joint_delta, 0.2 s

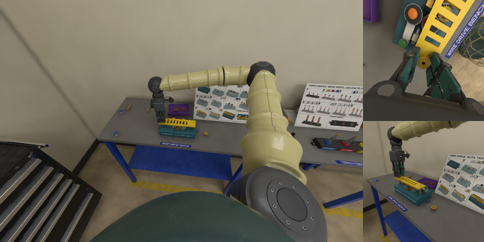R joints 99 59 75 113 -89 -81 -4, 679 -285 131, 0 0 -100, -85 53 0, 25. Torso joints 703. Base. Head -35 45. Camera 117 -47 704, 58 -40 -71, -57 -82 0

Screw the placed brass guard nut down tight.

R509498493498506497749493 T496 B500500500
